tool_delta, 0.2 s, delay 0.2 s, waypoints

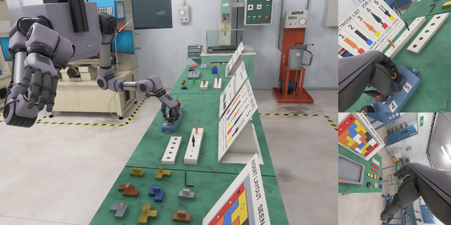R -350 223 646, -28 82 -50, 69 -19 -70, 96, tips 15 -12 123, 26 105 124, 5 106 125, -16 106 122, -40 102 103. L -31 603 1388, -1 100 0, -85 -1 52, 35, tips 15 -23 124, 23 -73 125, 5 -73 125, -12 -41 59, -27 -39 54. Base. Camera 666, -2 38 93, 100 6 0

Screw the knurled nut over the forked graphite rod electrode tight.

R500500499 L501500500501498456493t500495500i500505500m500505500r500500508l500501506 B500500500
